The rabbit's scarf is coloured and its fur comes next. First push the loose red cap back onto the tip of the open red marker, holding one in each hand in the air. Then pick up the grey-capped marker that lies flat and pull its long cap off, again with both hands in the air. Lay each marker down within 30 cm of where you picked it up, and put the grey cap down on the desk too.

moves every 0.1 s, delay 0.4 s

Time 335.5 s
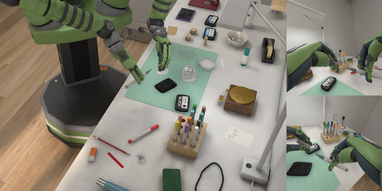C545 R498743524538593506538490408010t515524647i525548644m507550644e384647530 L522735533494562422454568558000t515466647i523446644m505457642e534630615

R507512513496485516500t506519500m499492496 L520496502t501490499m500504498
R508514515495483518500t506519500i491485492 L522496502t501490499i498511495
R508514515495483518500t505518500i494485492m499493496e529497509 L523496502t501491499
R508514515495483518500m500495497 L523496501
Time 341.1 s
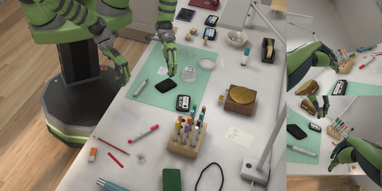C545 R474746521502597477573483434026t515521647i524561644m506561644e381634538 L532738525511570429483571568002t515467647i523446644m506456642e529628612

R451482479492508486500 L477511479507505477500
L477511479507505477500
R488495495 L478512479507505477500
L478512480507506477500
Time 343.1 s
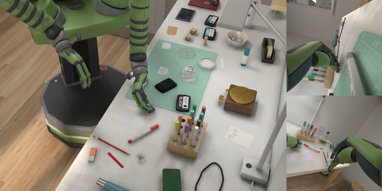C545 R443734504528587458548450428026t515521647i524561644m506561644e346632542 L512768503554560442547536581001t515467647i523446644m506456642e497649578

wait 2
R501499501 Lt501492499i498511495m500503499
Lt501490499i498512495
Lt501488499i497513494m500504498
Lt501493499i498510495m500503498
Lt502491499i498512495m500504498
L501501501t502493499i498510495
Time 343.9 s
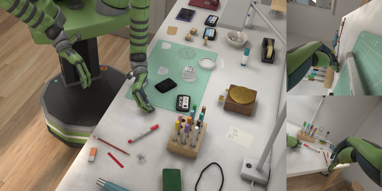C545 R443734504528587459548450428026t515521647i524561644m506561644e346632542 L512768503554561442547536581001t514467647i523446644m506456642e497649578

L501502501i498510496
Lt502491499i498511495m499504498
Lt502489500i498512495m499505498
Lt502487499i498513494m499506497
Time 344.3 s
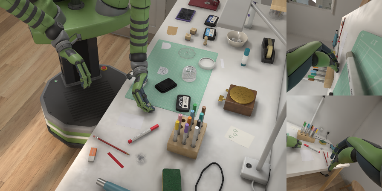C545 R443734504528587458548450428026t515521647i524561644m506561644e346632542 L512768504554561442547536581002t514467647i523446644m506456643e497649578

Lt503487499
hold
hold
Lt502493499i499508497m500503498
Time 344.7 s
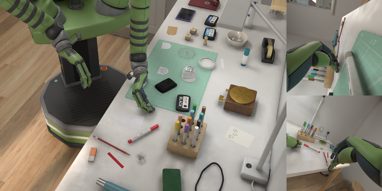C545 R443734504528587458548450428026t515521647i524561644m506561644e346632542 L512768504554560442547536581001t514467646i523446644m506455643e497649578

Lt500499500i500501500m500501500
Lt500501500i500499500m500499500
Lt500502501i499499500m500499500
Lt500503500i499499499m500498499
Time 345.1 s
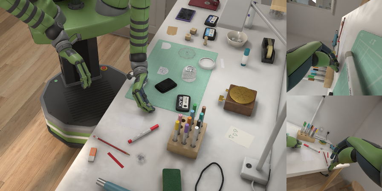C545 R443734504528587458548450428026t515521647i524561644m506561644e346632542 L512768504554560442547536581001t513466647i523446644m506455643e497649578

Lt501504500i500499499m500498499
Lt502511500i500493499m500489499
Lt503515500i500491499m500487500
Lt504517500i500494500m500488501
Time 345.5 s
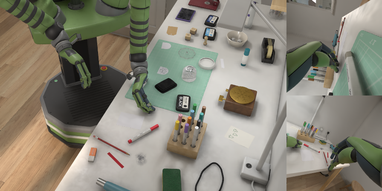C545 R443734504528587458548450428026t515521647i524561644m506561644e346632542 L512768504554560442547536581004t512467647i523443645m506453643e497650578

Lt505517499i500500501m500495501
L501502502t505515499i500504501
L501501503t506514499i500504500
L501501503t507513499
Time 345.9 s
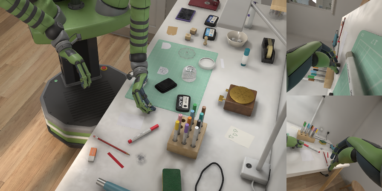C545 R443734504528587458548450428026t515521647i524561644m506561644e346632542 L512768503554560441547536581020t512473647i523435643m506441643e497649578

L501500503t507512499
L501495503
L501485503t506510499
L501473504t506508499
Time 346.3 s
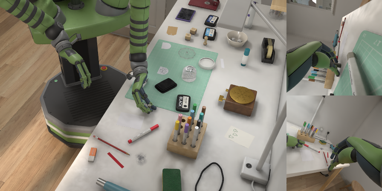C545 R443734504528587458548450428026t515521647i524561644m506561644e346632542 L512767503554560441547536580027t513480647i523438644m506438643e497649578

R500499501 L502462507t503504499
L505454513t497494500
L509452522t495492500
L514451531t496493500
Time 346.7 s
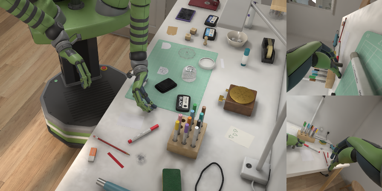C545 R443734504528587459548450428026t515521647i524561644m506561644e346632542 L512765504554561442547535581035t518488646i523438644m506438643e497647579

L516452536
L517452539
L517452539
L515458534
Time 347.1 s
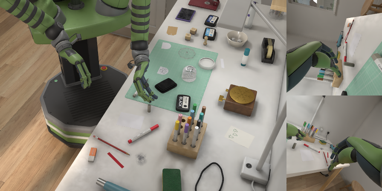C545 R443734504528587459548450428026t515521647i524561644m506561644e346632542 L514752507554561442547536581029t516482647i523438644m506438643e498636586

L510472524
hold
hold
hold
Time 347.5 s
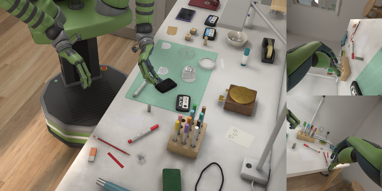C545 R443734504528587459548450428026t515521647i524561644m506561644e346632542 L519737519554561442547536581027t515480647i523438644m506438643e502623600

hold
hold
hold
hold
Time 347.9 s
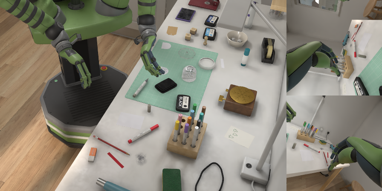C545 R443734504528587459548450428026t515521647i524561644m506561644e346632542 L520733523554561442547536581027t515480647i523438644m506438643e504617608

L500499501
hold
hold
hold
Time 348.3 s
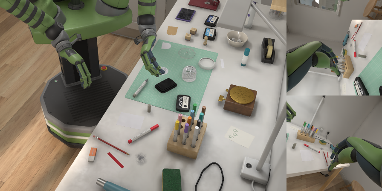C545 R443734504528587458548450428026t515521647i524561644m506561644e346632542 L520733523554561442547536581027t515480647i523438644m506438643e504617608

hold
hold
hold
hold
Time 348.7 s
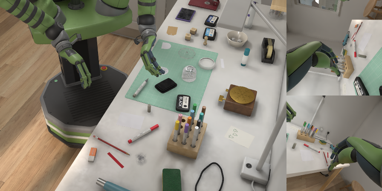C545 R443734504528587458548450428026t515521647i524561644m506561644e346632542 L520733523554561442547536581027t515480647i523438644m506438643e504617608

done
